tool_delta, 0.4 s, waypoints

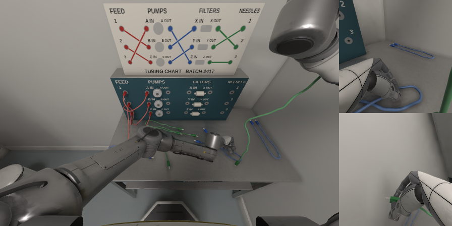R 450 132 312, 67 36 65, 59 29 -76, 3, tips 17 37 122, 19 63 124, 7 48 68, -11 46 60. L 394 679 321, 47 82 -32, -56 0 -83, 0, tips 19 -48 121, 20 -58 123, 7 -48 68, -11 -46 60. Base. Head 0 46. Camera 686, 0 72 69, 100 0 0

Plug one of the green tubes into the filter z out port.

R523491563497504512497t506524489i505477485m500500500r500500500 L498500501500500500501t503477487i505524485m500501501r500500501 B500500500
